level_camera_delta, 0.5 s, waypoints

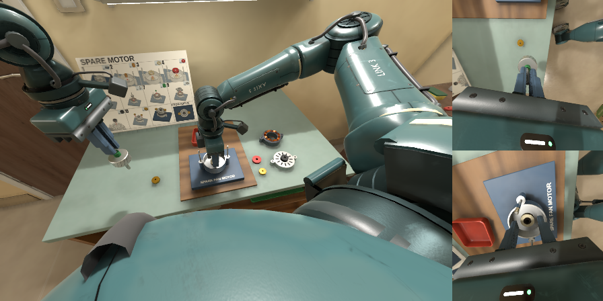R -39 404 309, 0 100 1, 22 1 -97, 39. L -263 258 228, 0 100 0, 0 0 -100, 7. Base. Head -29 50. Camera 482, 0 76 64, 100 0 0

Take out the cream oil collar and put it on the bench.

R500515500500500500500 L500499500500500500493 E500500
